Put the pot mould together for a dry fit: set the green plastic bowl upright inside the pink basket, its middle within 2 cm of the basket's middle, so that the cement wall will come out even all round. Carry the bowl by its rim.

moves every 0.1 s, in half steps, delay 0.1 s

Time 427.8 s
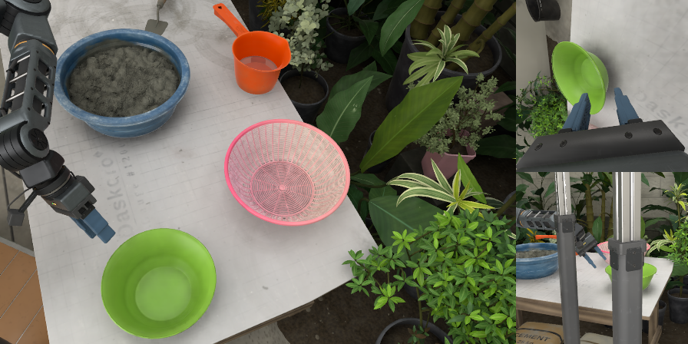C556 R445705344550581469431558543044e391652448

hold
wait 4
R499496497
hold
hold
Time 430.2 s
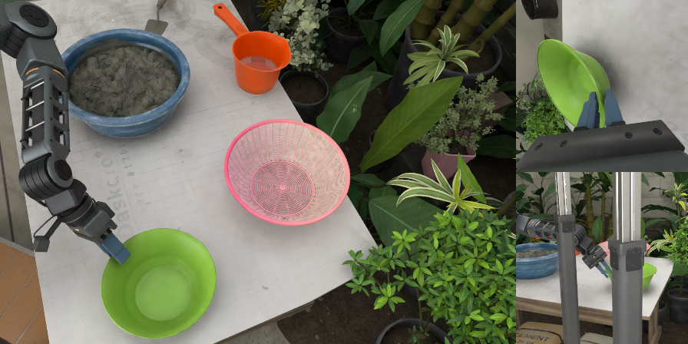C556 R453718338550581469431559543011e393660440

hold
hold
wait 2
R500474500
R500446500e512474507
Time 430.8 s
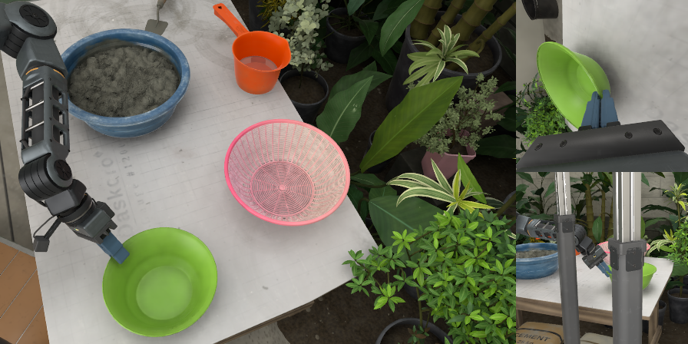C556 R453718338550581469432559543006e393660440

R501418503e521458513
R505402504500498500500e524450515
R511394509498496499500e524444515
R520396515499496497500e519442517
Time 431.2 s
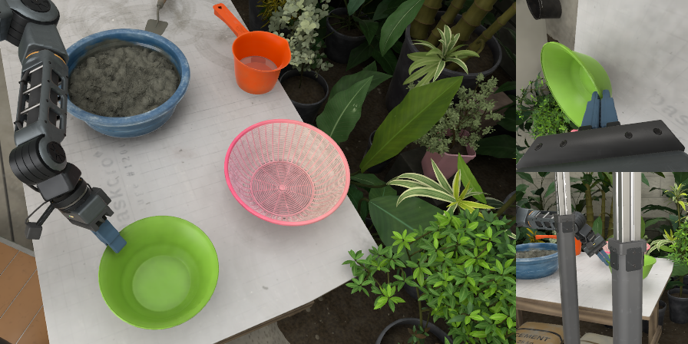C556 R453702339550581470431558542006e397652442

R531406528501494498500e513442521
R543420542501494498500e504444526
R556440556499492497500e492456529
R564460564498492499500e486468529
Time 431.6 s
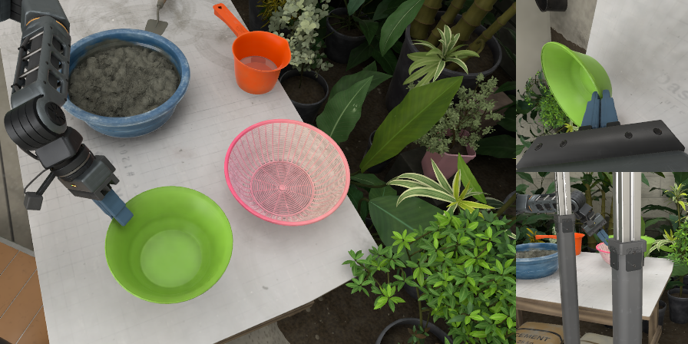C556 R460682346552581472430559540006e400639447

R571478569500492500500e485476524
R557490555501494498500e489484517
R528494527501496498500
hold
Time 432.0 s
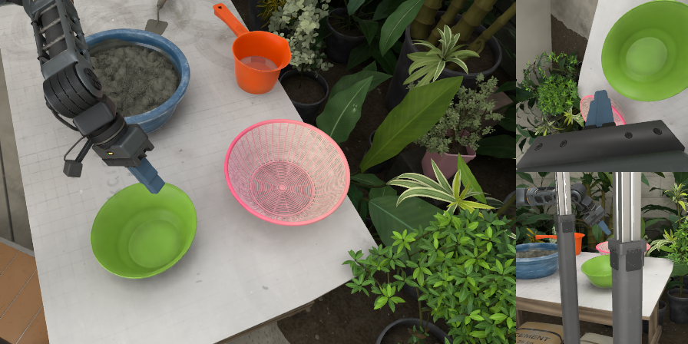C556 R474677359553580474428559535000e398633452

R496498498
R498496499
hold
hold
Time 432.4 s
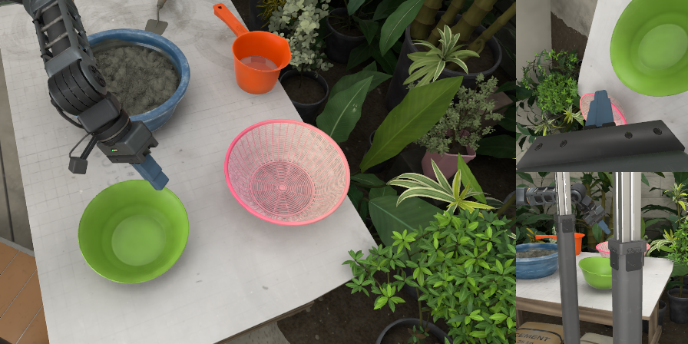C556 R474677360554580474428560535000e397633452

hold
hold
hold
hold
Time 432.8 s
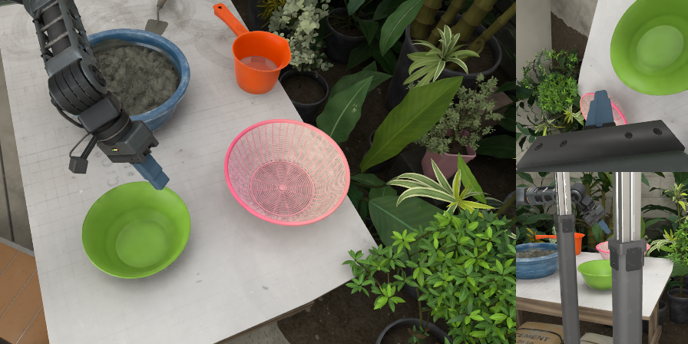C556 R474677360554580475428560535000e398633452

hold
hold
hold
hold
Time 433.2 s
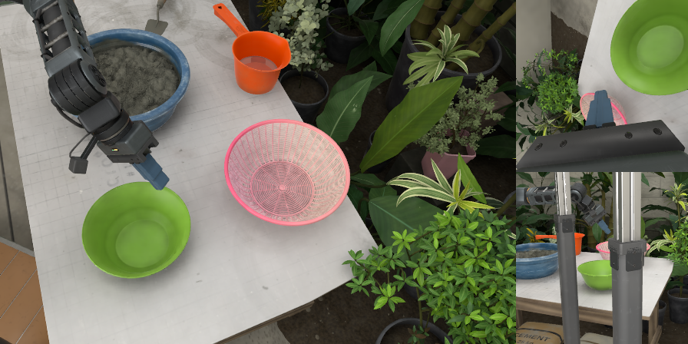C556 R474677360554580475428560535000e398633452

R474506511500504500510
R444516524500508500521e452512536
R422522535500510500500e434510548
R413526537500514500534e423510550
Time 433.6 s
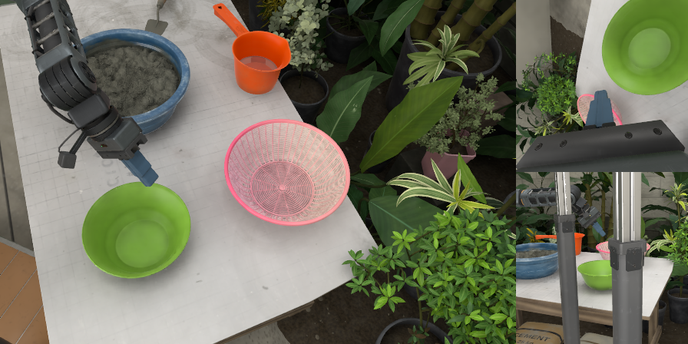C556 R467680364553580473429560538000e392634456

R407532539500518500500e408514552
R410536538499520502532e407506550
R411542536501518503500e408506544
R414546533502518501500e411504536
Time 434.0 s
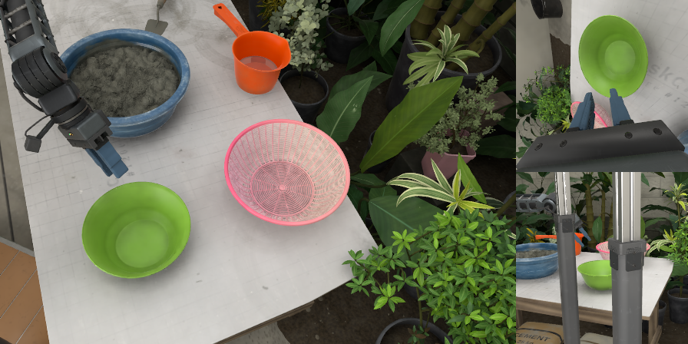C556 R447688372548580466434559547034e374636467

R428552526500516500500e422506526
R444556520499512502500e437512515
R466556508e464522502
R486550498502504501500
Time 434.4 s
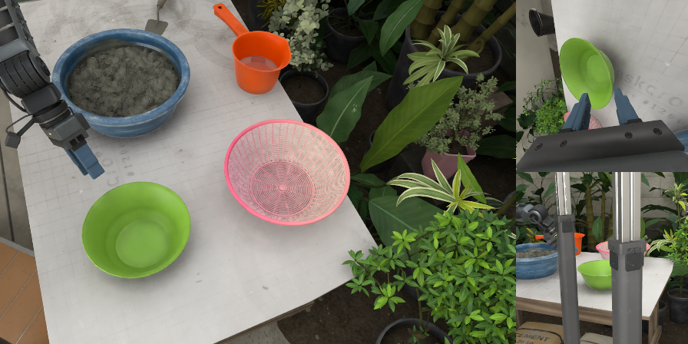C556 R433700378545581461439559553044e357639473

R497530497502502501500
hold
hold
hold
hold
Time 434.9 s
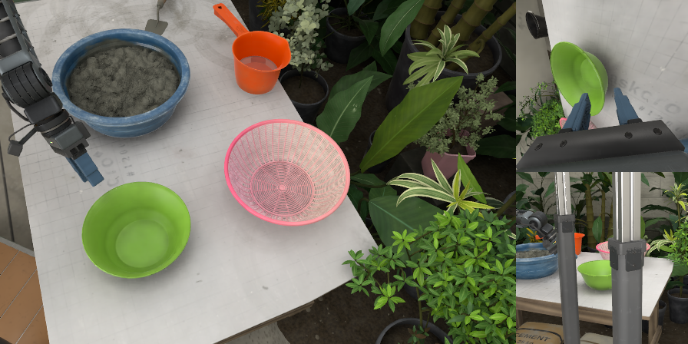C556 R432705378544581461440559554044e355643472

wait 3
R511518489500500500496
R522538479500500500492
R525544476
R523542477e523532477
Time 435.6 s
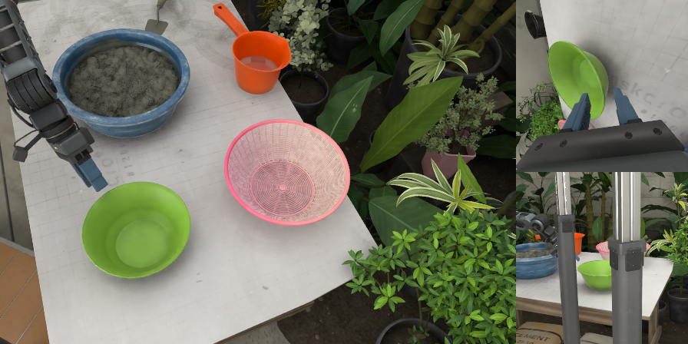C556 R435710375544581461440559554044e357647470

R519536480e521524481
R515526485
R508512491
R502502496
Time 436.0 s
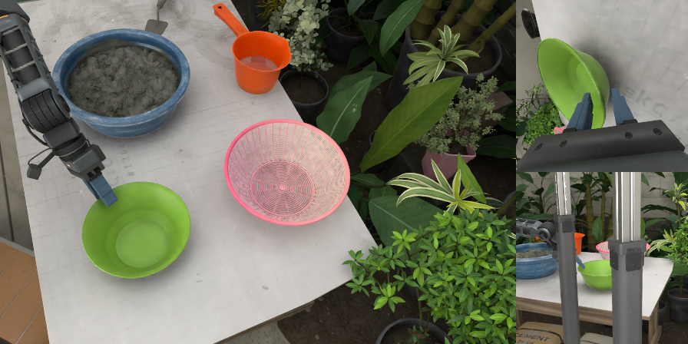C556 R439718371544581461440559554036e362653465

hold
R500496500500500500464
hold
hold
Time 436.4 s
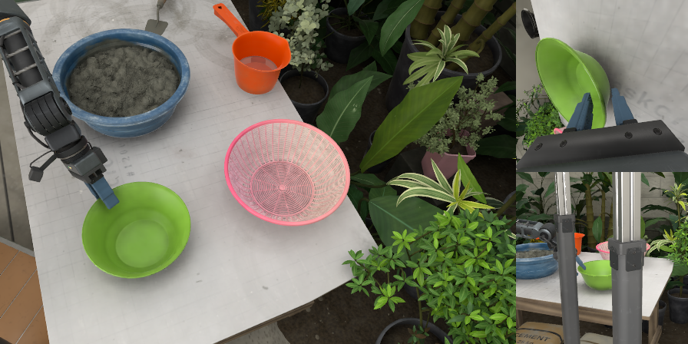C556 R440718371544581461440559554036e362653465

R498498499
hold
hold
hold
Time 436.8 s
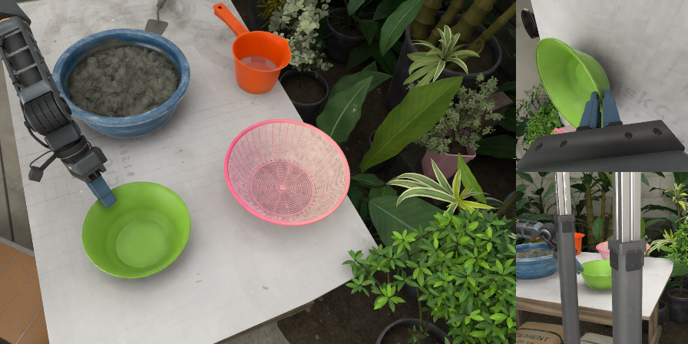C556 R439719371544581461440559554010e362653465

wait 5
R498498499
hold
hold
R498474499
R500448500
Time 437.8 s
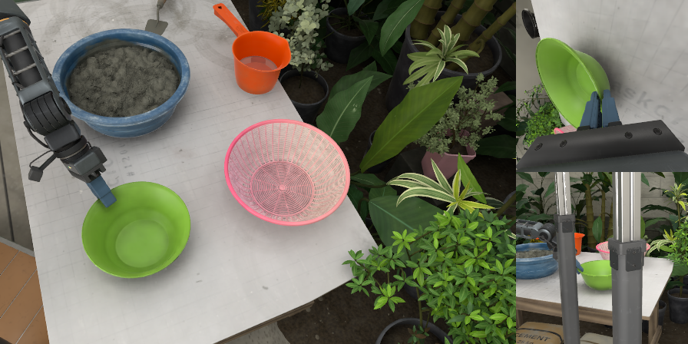C556 R439719371544581461440559554009e361653465

R504424500e515458517
R506406500498498499500e520444519
R512396503e521438517
R521398507498496499500e522440514
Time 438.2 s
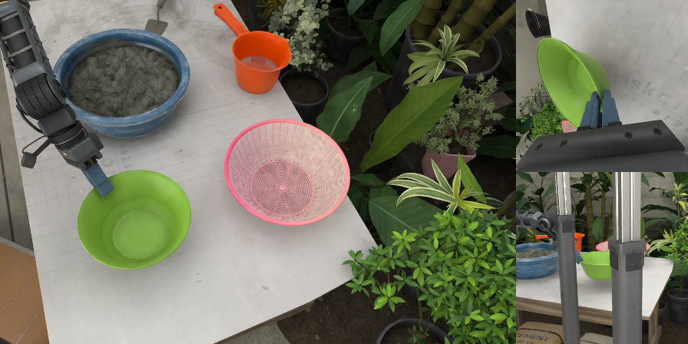C556 R440704372544581461439559553009e365645468

R536406513499494497500e527438509
R552418522501492498500
R568436529501492498500
R578458535498492499500
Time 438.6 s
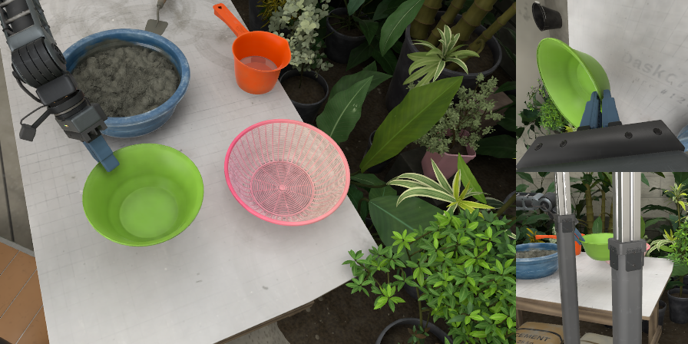C556 R448684375546581463437559551009e371631470

R586474538499492497500e524476495
R588484539499492497500e528480490
R589492540499492497500e532486485
R589496540501490498500
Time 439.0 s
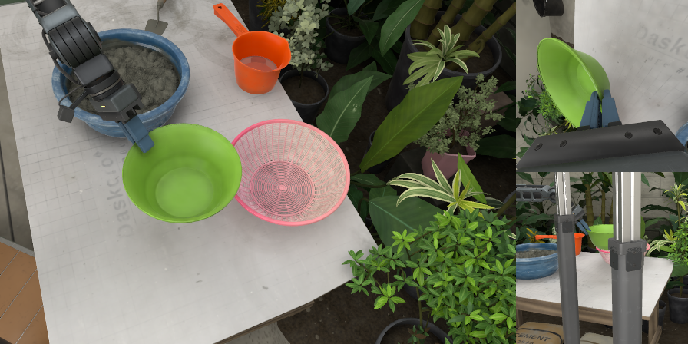C556 R466678383548581465434559547009e377625469

R588498539501490498500
R588498539499490497500
R588498539499492497500e535498478
R589500540501492498500e539494475
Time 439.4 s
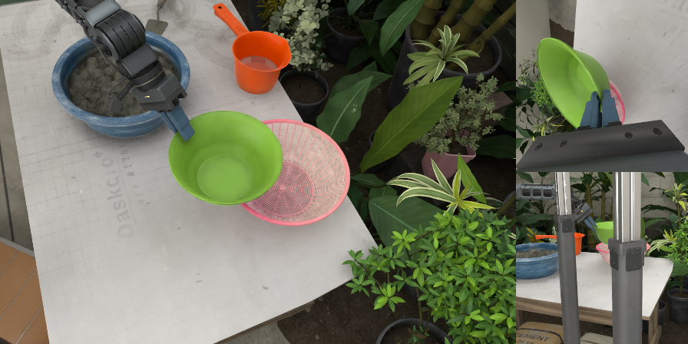C556 R485678392550580468432560542009e385624464

R589502542501492498500e544500469
R587508541501492498500e543510464
R585520540502492496500e545516460
R578536535501494498500e542522457
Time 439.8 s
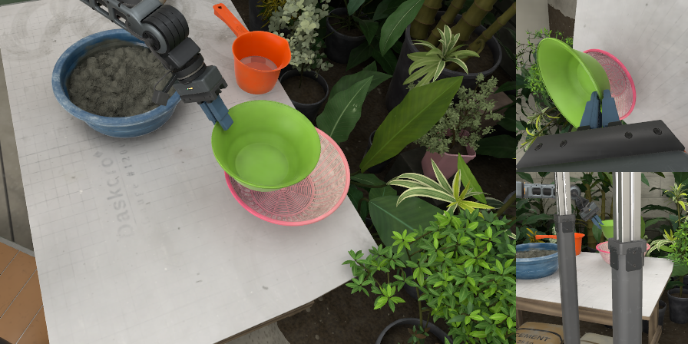C556 R505679401552580471429560538009e394624457

R562548528501496498500
R542556520
R521558511501498498500
R508552506
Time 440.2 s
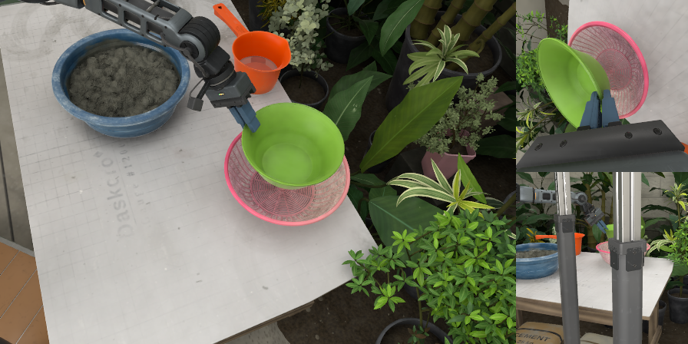C556 R519690407553580472429560536009e402630448

R502530501
R498508499
hold
hold
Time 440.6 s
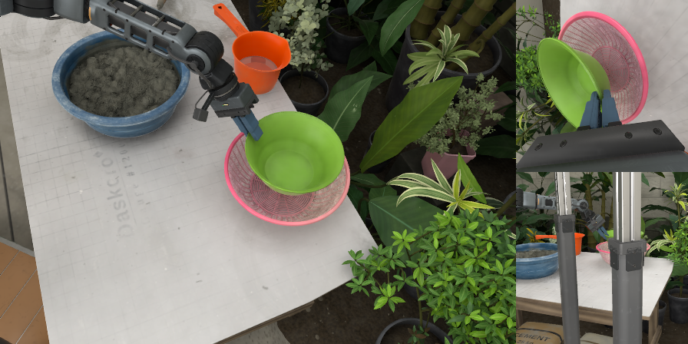C556 R521697408554580473429560536009e403635445

hold
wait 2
R496494498
hold
hold
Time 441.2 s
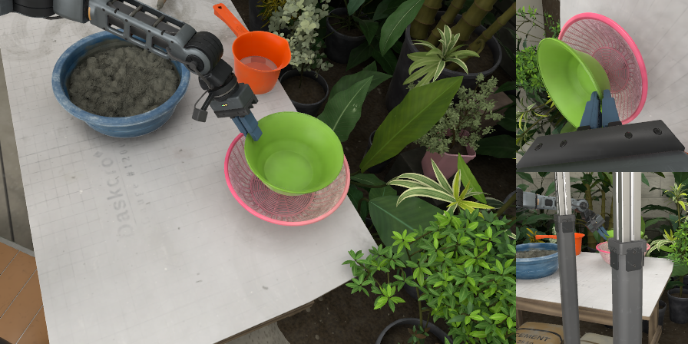C556 R520697408554580473429560536009e403635446

hold
R499520497498500499500e502508494
R499546497
R500558496497500501500
R499556497
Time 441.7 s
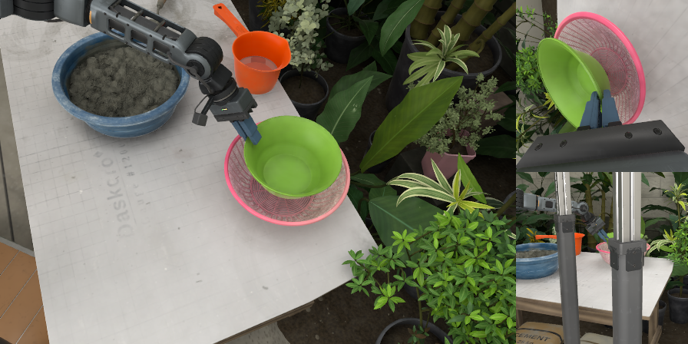C556 R520701408553580472429560536009e403637444

R499548497
R498540499
R499530497500500500500
R498520499e504508491
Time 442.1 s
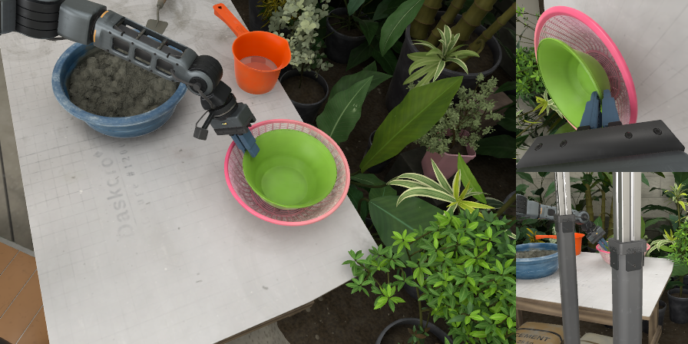C556 R520714408553580471428560535009e404644440

R498508499
hold
hold
hold
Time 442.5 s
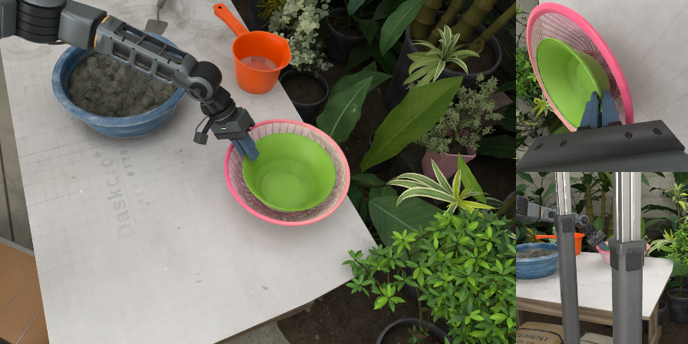C556 R521717407553579471429561535009e404645439

R496500498499500502510
R496500498499500502507
hold
hold
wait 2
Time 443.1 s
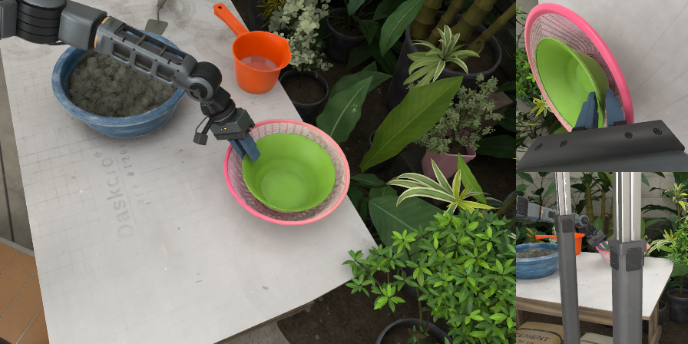C556 R520718407553580471428560535019e404646439

R493484501
R483466508
R475440513
R469418513e476454553
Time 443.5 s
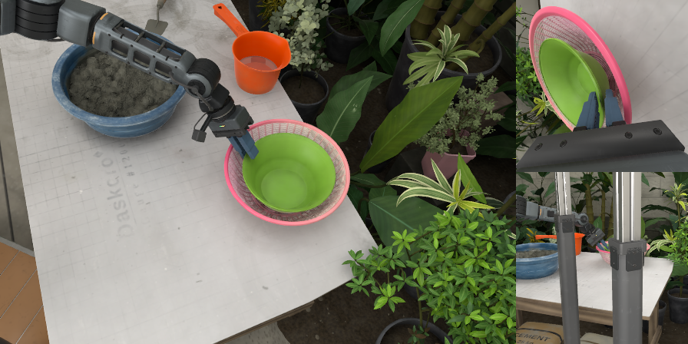C556 R519715408553580471428560535016e403644441

R473404512500500500524
R481400509
R488408503499500502540
R495418502499500502540e497454518
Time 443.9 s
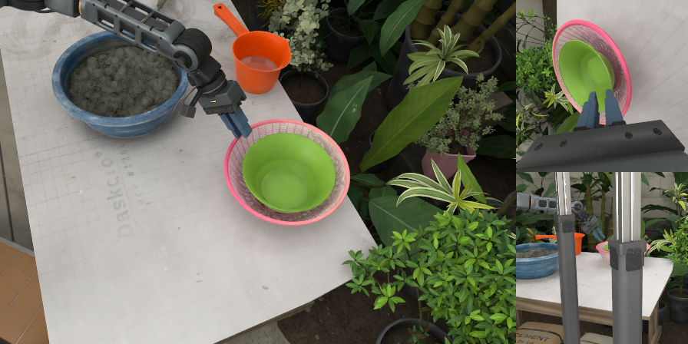C556 R514699411553580472428560535016e397634452

R498442499500500500540
R499470497500500500540
R499492497500500500540
R498496499500502500540
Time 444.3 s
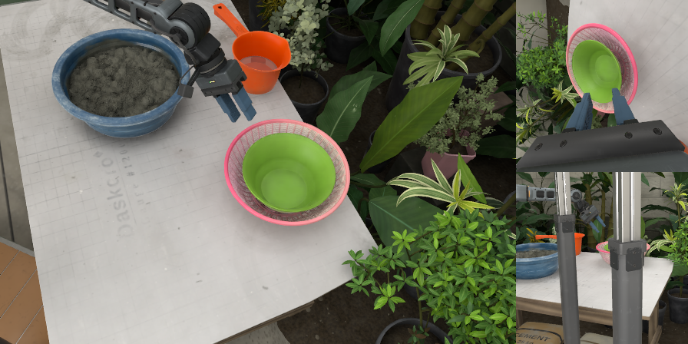C556 R513684411553580472428560535037e397627454

R498496499500502500540
R498498499500500500534
hold
hold
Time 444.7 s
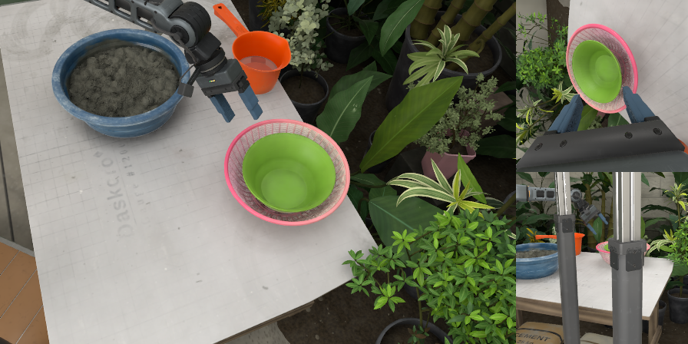C556 R513684411552580471428560535073e397627454

hold
hold
hold
hold
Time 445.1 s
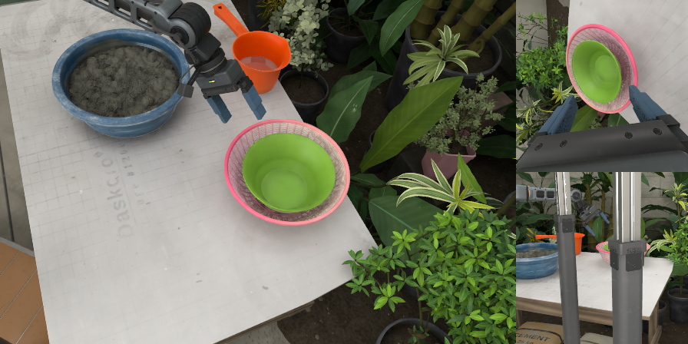C556 R513684411552580471428560535094e397627454

hold
hold
hold
hold
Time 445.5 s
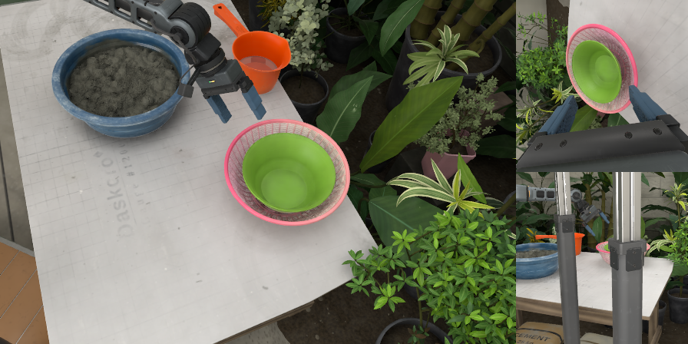C556 R513684411552580471428560535094e397627454

hold
hold
hold
hold
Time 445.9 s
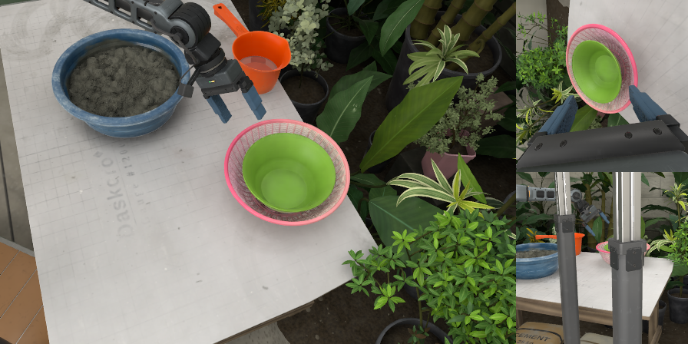C556 R513684411552580471428560535094e397627454

done
